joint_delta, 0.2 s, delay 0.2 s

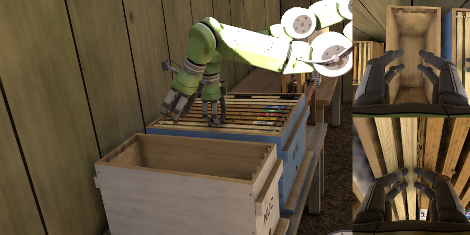R joints -25 22 43 21 32 -103 147, 565 26 807, 0 0 -100, 0 -100 0, 11, tips 18 -13 144, 18 14 145, -18 14 145, -18 -16 146. L joints 14 -25 75 61 37 -98 106, 575 291 936, 50 0 -86, 0 -100 0, 30, tips 18 23 147, 18 -23 146, -18 -23 147, -18 23 146. Torso joints 728. Base. Camera 72 1151 1276, 47 -82 -33, -88 -46 -13

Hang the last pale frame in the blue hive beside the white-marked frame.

R500500499499501501499510t500493502i500507501m500507501r500495501 L500502500498500500500501i500500500m500500500r500499500 B500500500
